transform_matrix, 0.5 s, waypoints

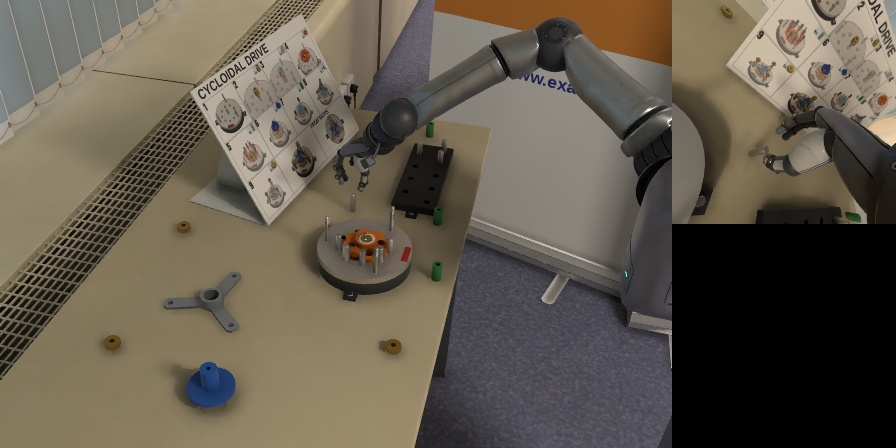R 617 -253 73, 0 0 -100, 90 -43 0, 32, tips 13 19 104, 20 63 106, 5 65 105, -8 34 55. Base. Camera 306 917 903, 22 -76 -61, -96 -28 0
matrix: 0.431 0.902 -0.001 0.617 0.902 -0.431 -0.001 -0.253 -0.001 0.000 -1.000 0.073; gripper: 0.032; thumb: 0.013 0.019 0.104; index: 0.020 0.063 0.106; middle: 0.005 0.065 0.105; ring: -0.008 0.034 0.055
base: 0.000 0.000 0.000

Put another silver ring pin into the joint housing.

matrix: 0.432 0.902 0.000 0.616 0.902 -0.432 -0.001 -0.253 -0.001 0.000 -1.000 0.059; gripper: 0.018; thumb: 0.013 0.028 0.103; index: 0.020 0.053 0.104; middle: 0.005 0.055 0.104; ring: -0.008 0.034 0.054
